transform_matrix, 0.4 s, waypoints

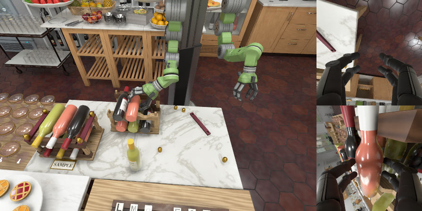R 347 -547 166, -8 -81 -58, 25 55 -80, 63, tips 18 -39 146, 18 40 146, -18 40 147, -18 -39 146. L 533 58 164, 38 -11 -92, 22 98 -3, 44, tips 18 30 146, 18 -30 146, -18 -30 147, -18 31 147. Base. Camera 979 -653 809, -64 25 -73, 36 93 0
right matrix: -0.964 0.253 -0.079 0.347 0.210 0.546 -0.811 -0.547 -0.162 -0.799 -0.580 0.166; gripper: 0.063; thumb: 0.018 -0.039 0.146; index: 0.018 0.040 0.146; middle: -0.018 0.040 0.147; ring: -0.018 -0.039 0.146
left matrix: -0.901 0.216 0.376 0.533 0.186 0.976 -0.115 0.058 -0.392 -0.033 -0.919 0.164; gripper: 0.044; thumb: 0.018 0.030 0.146; index: 0.018 -0.030 0.146; middle: -0.018 -0.030 0.147; ring: -0.018 0.031 0.147
base: 0.000 0.000 0.000

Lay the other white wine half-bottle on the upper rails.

right matrix: -0.966 0.247 -0.078 0.351 0.205 0.550 -0.810 -0.518 -0.157 -0.798 -0.582 0.189; gripper: 0.064; thumb: 0.018 -0.040 0.146; index: 0.018 0.041 0.146; middle: -0.018 0.041 0.146; ring: -0.018 -0.041 0.146
left matrix: -0.901 0.216 0.376 0.533 0.186 0.976 -0.115 0.058 -0.392 -0.034 -0.919 0.164; index: 0.018 -0.030 0.147; middle: -0.018 -0.031 0.147
